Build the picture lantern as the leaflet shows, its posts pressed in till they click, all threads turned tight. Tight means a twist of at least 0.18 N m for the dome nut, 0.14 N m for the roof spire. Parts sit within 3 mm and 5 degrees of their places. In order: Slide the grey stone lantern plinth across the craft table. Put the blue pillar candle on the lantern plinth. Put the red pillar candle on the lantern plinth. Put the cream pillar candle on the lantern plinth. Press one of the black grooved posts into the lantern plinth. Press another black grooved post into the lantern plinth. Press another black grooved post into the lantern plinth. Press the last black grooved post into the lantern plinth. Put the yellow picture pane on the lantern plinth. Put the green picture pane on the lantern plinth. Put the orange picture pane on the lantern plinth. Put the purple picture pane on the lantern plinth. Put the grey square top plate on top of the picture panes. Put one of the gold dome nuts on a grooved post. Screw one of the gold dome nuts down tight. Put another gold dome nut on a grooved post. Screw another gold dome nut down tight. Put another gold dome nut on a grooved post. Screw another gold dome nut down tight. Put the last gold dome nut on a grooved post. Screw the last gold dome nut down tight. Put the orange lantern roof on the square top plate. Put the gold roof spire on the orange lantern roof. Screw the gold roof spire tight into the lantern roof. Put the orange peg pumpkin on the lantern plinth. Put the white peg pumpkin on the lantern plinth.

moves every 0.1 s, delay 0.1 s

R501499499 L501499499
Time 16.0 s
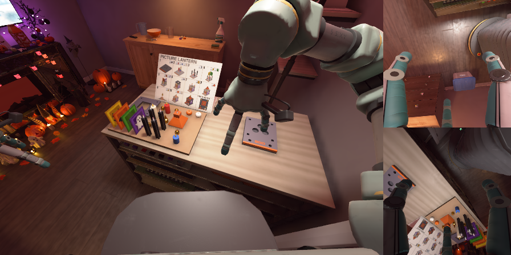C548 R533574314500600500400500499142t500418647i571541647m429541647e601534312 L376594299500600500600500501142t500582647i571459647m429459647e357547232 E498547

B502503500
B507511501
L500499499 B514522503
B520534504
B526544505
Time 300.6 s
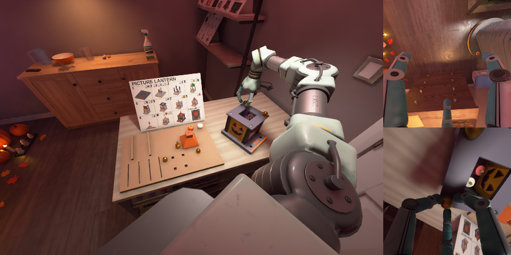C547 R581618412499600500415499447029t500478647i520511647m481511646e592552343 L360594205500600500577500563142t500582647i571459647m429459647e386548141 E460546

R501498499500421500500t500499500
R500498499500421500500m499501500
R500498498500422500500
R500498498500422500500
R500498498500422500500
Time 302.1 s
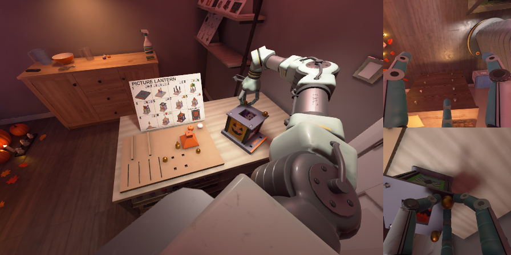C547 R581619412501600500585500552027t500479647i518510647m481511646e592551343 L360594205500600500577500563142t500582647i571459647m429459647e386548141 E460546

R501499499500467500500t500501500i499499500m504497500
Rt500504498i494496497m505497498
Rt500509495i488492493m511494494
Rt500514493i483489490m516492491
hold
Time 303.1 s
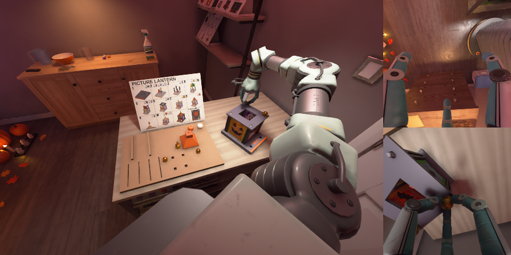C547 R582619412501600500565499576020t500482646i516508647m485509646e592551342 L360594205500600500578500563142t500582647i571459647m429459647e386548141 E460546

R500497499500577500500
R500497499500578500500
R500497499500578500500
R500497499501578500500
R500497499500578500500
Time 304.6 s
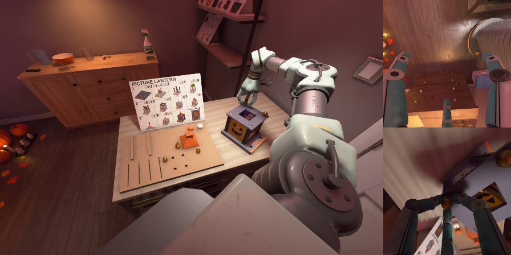C547 R581619412499600500439499421019t500483646i516508647m485509646e592553342 L360595205500600500577500563142t500582647i571459647m429459647e386548141 E460546

R500497498500578500500i483492491m513492493
R500497498500578500500e498499500
R500497498500579500500
R500497498500579500500
R500497498500571500500t500509496i487493493m510494495
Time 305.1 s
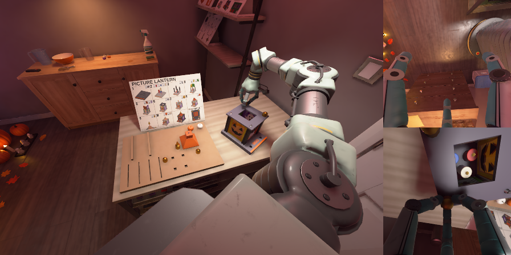C547 R582619412499600500401499513019t500483646i516509647m485509646e593553342 L360595205500600500577500563142t500582647i571459647m429459647e386548141 E460546

R500497498500532500500t500503499i495498498m504498499
R500497498500487500500t500499500i501500500m499500500
R500497499500449500500t500498500i502501500m498501500
R500497499500430500500t500497500i503501500m498502500
R500498499500424500500t500497499i503501499m498502499
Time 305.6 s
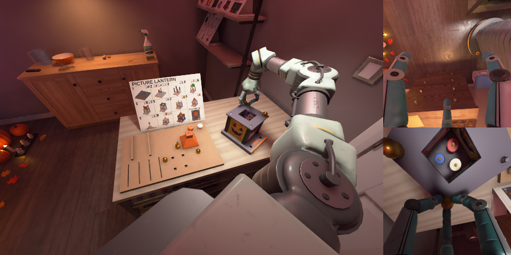C547 R582619412500600500410500545024t500481647i517510647m482509646e593553342 L360595205500600500577500563142t500582647i571459647m429459647e386548141 E460546

R500499499500422500500i502501500
R500499499500422500500t500498500i502502500m499501500e497496502 Le500501501
R500499499500422500500
R500498499500422500500t500499501i501501500m499501501
R500498498500422500500
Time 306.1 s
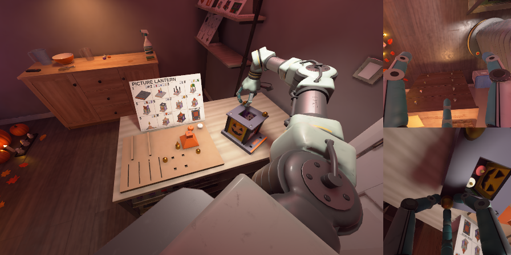C547 R581619412500600500415499447030t500477646i520512647m481511646e592553342 L360595205500600500577500563142t500582647i571459647m429459647e386548141 E460546

R500498498500421500500t500499500
R500498498500421500500m499500500
R500498499500421500500
R500498499500422500500
R500499499500422500500
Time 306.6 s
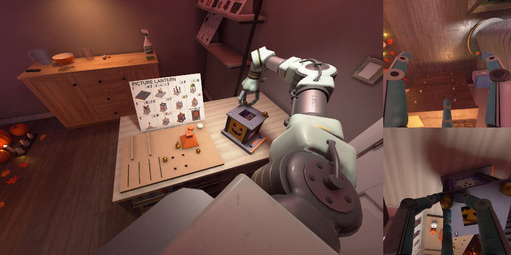C547 R581619412500600499504499400032t500476646i521512647m480512646e592552343 L360595205500600500577500563142t500582647i571459647m429459647e386548141 E460546

R501499499500422500500
R501499499500421501500e499496501 Le500501501
R501498499500421501500
R500498499500422501500
R500498499500422500500
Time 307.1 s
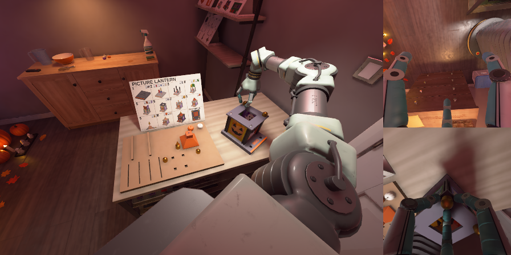C547 R582619412500600499588499453032t500476646i521512647m479512646e592551343 L360595205500600500577500563142t500582647i571459647m429459647e386548141 E460546

R500499498500422500500
R500498498500422500500t500504500i496497500m503498500
R500498498500422500500m504498500
R500498499500425500500t500504500i495497500
R501499499500445500500t500504500i495497500m504498500
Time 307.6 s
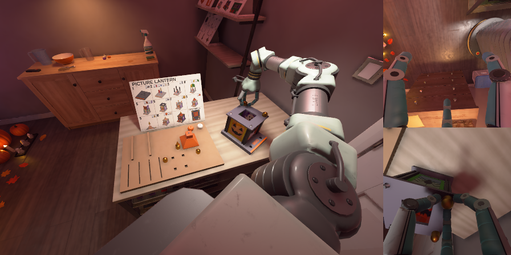C547 R581619412501600500585499552027t500479646i518511647m481511646e592551343 L360595205500600500577500563142t500582647i571459647m429459647e386548141 E460546

R501499499500467500500t500504500i499499500m504498500
Rt500501500i498499499m501500500
Rt500504498i492495496m507497497
Rt500509495i486492492m513494493
Ri487492493
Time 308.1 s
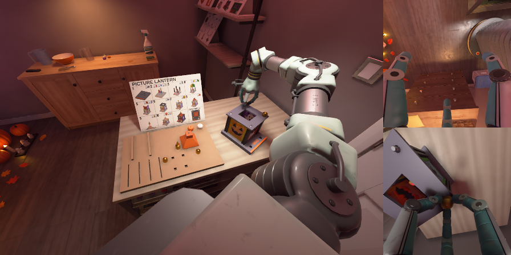C547 R582619412501600500550499586023t500481647i516510647m483510647e592551342 L360595205500600500577500563142t500582647i571459647m429459647e386548141 E460546

R500498499500504501500m512494494
R500497498500523501500
R500497498500546500500t500509496m512494494
R500497498500565500500i487493493
R500497499500574500500i486493493m512493494e497498502 Le500502502
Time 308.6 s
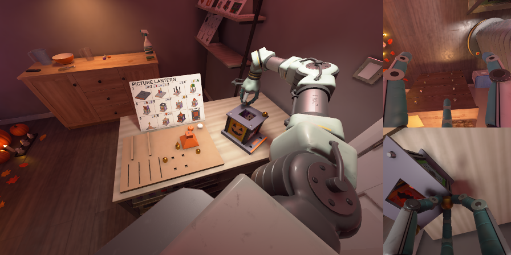C547 R582620412500600500565500576020t500482646i516508646m484509646e592551342 L360595205500600500577500563142t500582647i571459647m429459647e386548141 E460546

R500497499501577500500t500510495i485493492m513492493
R500497499501578500500t500511495i483492491m514491492
R500497499501578500500t500512495m515491492
R500497499500579500500
R500497499500579500500
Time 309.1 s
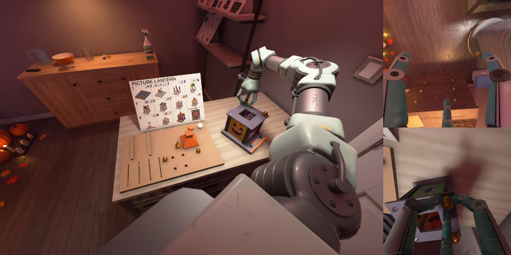C547 R582619412500600500599500486020t500482646i515508646m484509646e592551342 L360594205500600500578500563142t500582647i571459647m429459647e386547141 E460546

R500497499500579500500
R500497498500578500500
R500497498500578500500
R500497498500578500500
R500497499500579500500e497498501
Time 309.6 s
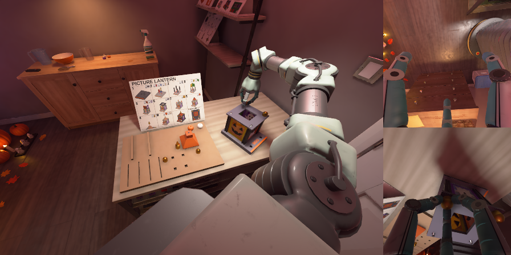C547 R582619412500600499538499407020t500482646i515509646m484509646e592552342 L360594205500600500577500563142t500582647i571459647m429459647e386547141 E460546

R500497499500579500500
R500497499500579499500
R500497498500578499500
R500497498500578499500
R500497498500578500500
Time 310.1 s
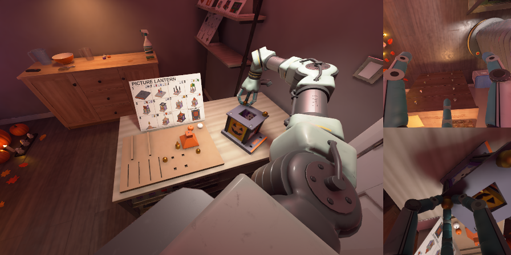C547 R582619412500600499439499421020t500482646i515509647m484509646e592552342 L360594205500600500577500563142t500582647i571459647m429459647e386547141 E460546

R500497498500579500500
R500497498500579500500
R500497498500579500500
R500497498500578500500
R500497498500571500500t500509496i487494493m511493494
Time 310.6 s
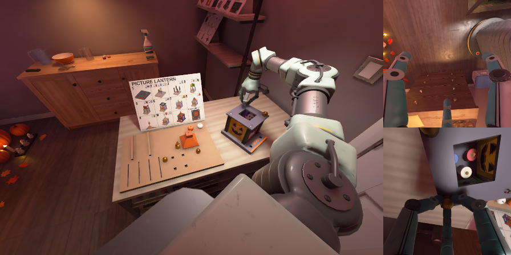C547 R581619412500600500401500513020t500482646i515509647m484509646e593553342 L360594205500600500577500563142t500582647i571459647m429459647e386547141 E460546

R500497499500532500500t500503499i495498498m504498498
R500497499500487500500t500499500i501500500m499500500
R500497499500449500500t500498500i502501500m498501500e496496501
R500497499500430500500t500497500i503501500m498502500 Le498504502
R500497499500424500500t500497500i503501500m498502500
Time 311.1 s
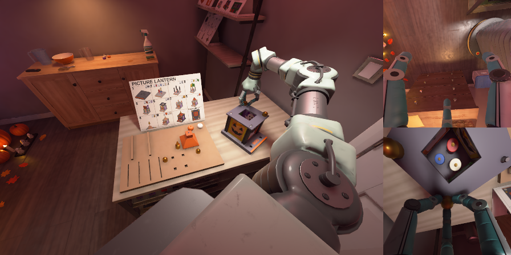C547 R582619412500600500410500545024t500480647i517510647m482509646e593553342 L360594205500600500577500563142t500582647i571459647m429459647e386547141 E460546

R500498498500423500500
R500498498500422500500i502501500e497496501
R500498499500422500500t500499500m499501500
R500498499500422500500t500499500i501501500
R500498499500422500500
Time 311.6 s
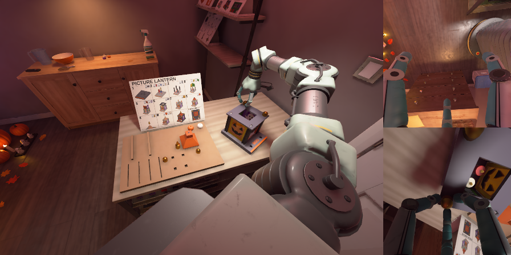C547 R581619412500600500415500447030t500477647i520511647m480511646e592552342 L360594205500600500578500563142t500582647i571459647m429459647e386548141 E460546

R500498498500422500500m499500500
R500498499500422500500
R500498499500422500500
R501498499500422500500
R500498499500422501500
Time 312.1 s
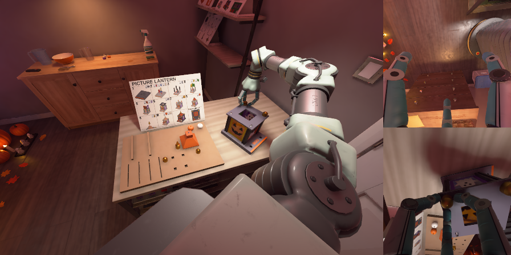C547 R581619412500600499503499400031t500477647i521512647m479512646e592552343 L360594205500600500578500563142t500582647i571459647m429459647e386548141 E460546

R500498498500421501500
R500499498500422500500
R501499498500422500500t500504500i495498499m503498500e498497501
R501498499500422500500t500505500i495497499m504498500
R500498499500425500500t500505500i495497500
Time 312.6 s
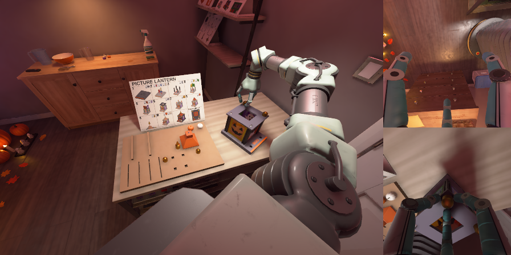C547 R581619412501600499588499452030t500477647i520512647m480512646e592551343 L360594205500600500577500563142t500582647i571459647m429459647e386548141 E460546

R500498499500445500500t500505500i496497500m504498500
R500498498500467500500t500499500i501500500m502499500
Rt500505498i494496496m506497497
Rt500509495i487492492m513494493
Ri487492493m512494494
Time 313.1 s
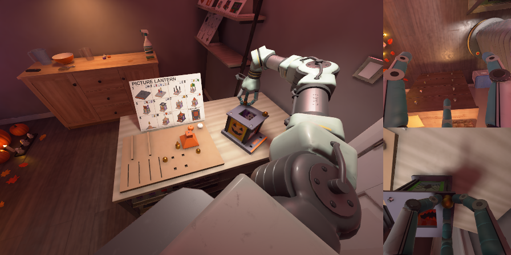C547 R582618412501600500598499519023t500481647i517510647m483509647e592550343 L360594205500600500577500563142t500582647i571459647m429459647e386548141 E460546

Ri488493494m510495495
R500498499500504500500
R500498499500523500500
R500498499500544500500
R500498499501562500500
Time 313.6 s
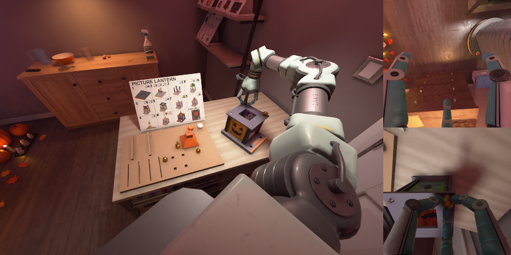C547 R581618412501600499600499510021t500482646i516509646m484509646e592551343 L360594205500600500578500563142t500582647i571459647m429459647e386548141 E460546

R500498499501571500500
R501498499501574500500i488493494m511495495
R501498499500575500500t500510496i486492493m513494494e497499501
R501498499500575500500t500511495i484491492m514493493
R500498499500575500500t500512494i483491491m515492492
